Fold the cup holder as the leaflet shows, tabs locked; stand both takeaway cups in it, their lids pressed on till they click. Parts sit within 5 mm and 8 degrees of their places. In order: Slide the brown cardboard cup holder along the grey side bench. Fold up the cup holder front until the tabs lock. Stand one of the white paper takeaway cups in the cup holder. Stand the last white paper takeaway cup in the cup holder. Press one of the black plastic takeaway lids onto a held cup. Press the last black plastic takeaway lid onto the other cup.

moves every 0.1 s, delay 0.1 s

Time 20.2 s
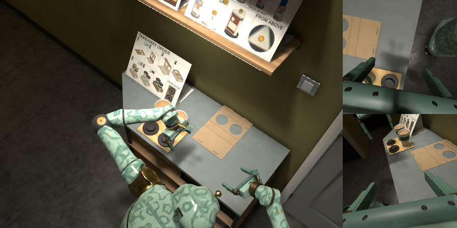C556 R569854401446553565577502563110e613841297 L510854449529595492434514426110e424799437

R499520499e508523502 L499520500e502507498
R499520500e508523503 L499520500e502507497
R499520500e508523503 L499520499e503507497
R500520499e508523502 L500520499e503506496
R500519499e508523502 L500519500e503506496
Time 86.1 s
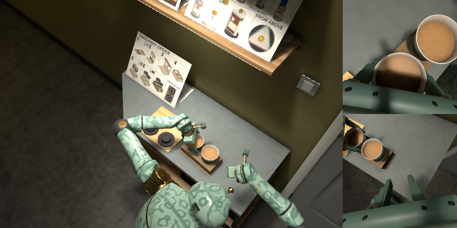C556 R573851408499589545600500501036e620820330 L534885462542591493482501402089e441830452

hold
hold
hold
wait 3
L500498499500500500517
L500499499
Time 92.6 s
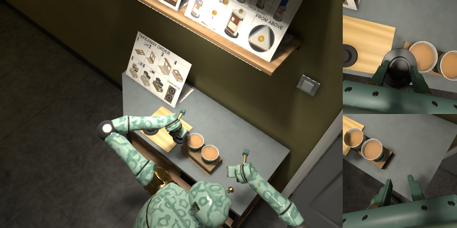C556 R573851408499589545600500501036e620820330 L516865463525593527572501431049e432811442

L522500485499506499500
L517501488500505499500
L516501489501505500500e522549525
L516501490500504500500e533575528
L517502489499503499500e538567522
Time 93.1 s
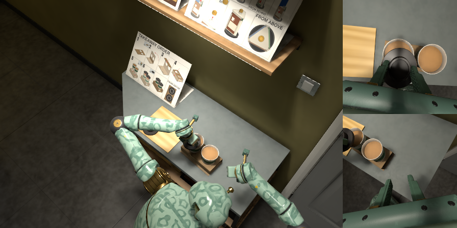C556 R573851408499589545600500501036e620820330 L526865456527593525565501424049e440824451

L515501488500503500500e531537514
L509500492
hold
hold
hold
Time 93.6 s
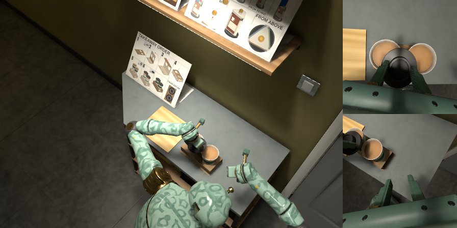C556 R573851408499589545600500501036e620820330 L532865453528593523562500422049e453843458

hold
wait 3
L507500497
L515501493
L524501489
L529501487e538506511
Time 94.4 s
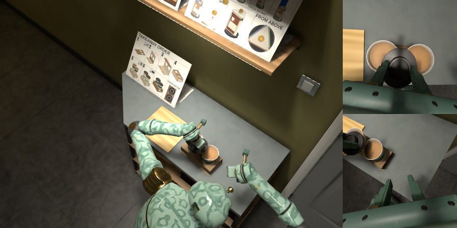C556 R573851408499589545600500501036e620820330 L536866451528593523562500422049e462847461

L529503487500501499500e535500508
L525505489e527499505
L515509493e514500502
L505512497e501500499
L500512499500500500500e495501499
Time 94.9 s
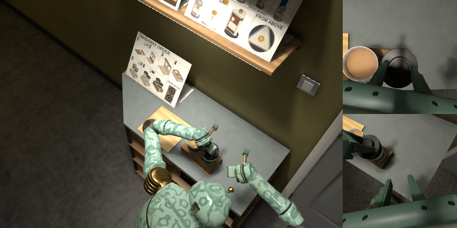C556 R573851408499589545600500501036e620820330 L548869446529593523562500422051e473847463

L499509499
L500508499
L500510500500500500508
L499509500
L499512500500500501508
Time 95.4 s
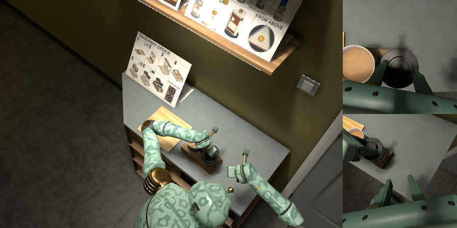C556 R573851408499589546600500501036e620820330 L549873446529593523562500422054e471847463

L499513500499500501500
L499511499
L499507499
L499502499
L499501499
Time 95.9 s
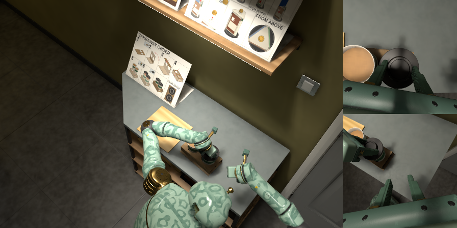C556 R573852408499589545600500501036e620820330 L549873446530593523562500422055e472847463

hold
hold
hold
L500499500500500500500
hold
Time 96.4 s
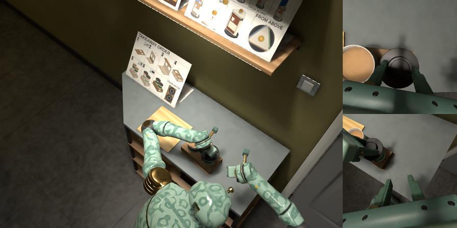C556 R573851408499589545600500501036e620820330 L549873446529593523562500422055e472847463

hold
hold
L499500499500500500519
hold
hold
L500500500
